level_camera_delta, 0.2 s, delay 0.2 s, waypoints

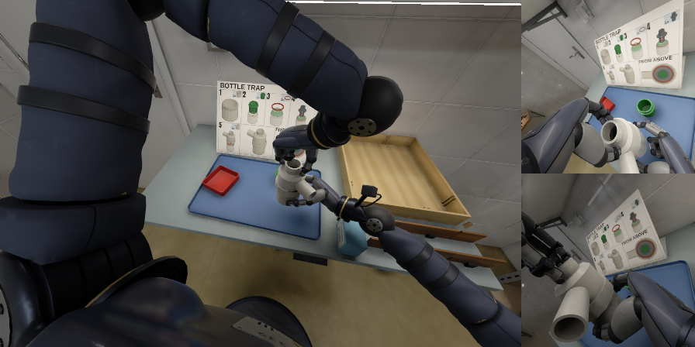R 86 412 309, -97 24 4, 4 0 100, 61, tips 16 8 125, 24 84 125, 6 84 125, -10 42 56, -22 42 50. L 81 301 307, 0 100 1, 65 1 -76, 45, tips 15 -17 125, 24 -75 125, 6 -77 126, -10 -43 57, -22 -41 51. Camera 534, 0 74 68, 100 0 0

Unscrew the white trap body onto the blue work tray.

R500500500500500499486t504536493i498480497m500483497r500499500l501499501 L499500500499579500503t500501500i500498500m500500500r500502507l501502506
